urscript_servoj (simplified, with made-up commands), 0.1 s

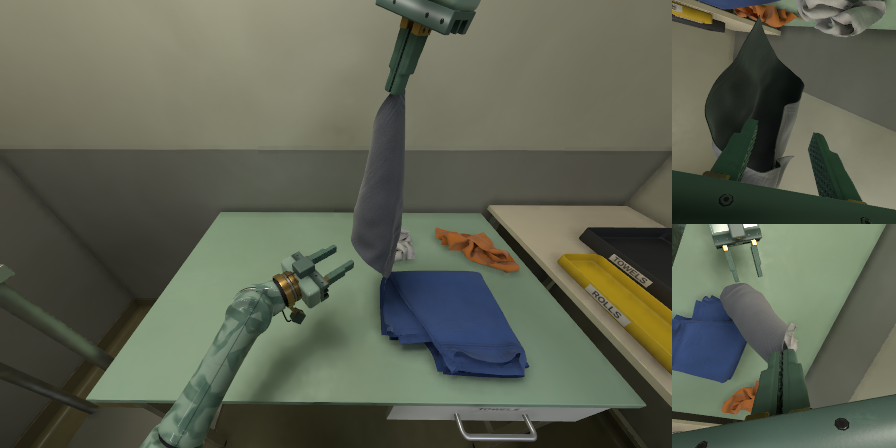R joints 139 16 -99 59 159 -117 136, 543 -89 1348, 26 16 -95, 73 61 30, 2. L joints 15 8 -23 111 67 -40 -30, 510 -8 1009, 63 -78 -1, 78 63 1, 51. Torso joints 339. Base. Head 0 38. Camera 152 0 1389, 79 0 -62, 0 -100 0
right: servoj([2.4204, 0.2707, -1.7290, 1.0306, 2.7777, -2.0473, 2.3706])
right: rq_move(251)
left: servoj([0.2661, 0.1381, -0.4065, 1.9370, 1.1718, -0.7049, -0.5241])
left: rq_move(137)
set_torso([0.339])
set_base([0.000, 0.000, 0.0000])
set_head([0.0005, 0.6627])

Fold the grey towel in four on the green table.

right: servoj([2.4209, 0.2708, -1.7291, 1.0311, 2.7780, -2.0470, 2.3718])
right: rq_move(248)
left: servoj([0.2765, 0.0633, -0.4190, 1.8722, 1.1071, -0.6352, -0.5742])
set_base([0.000, 0.000, 0.0003])
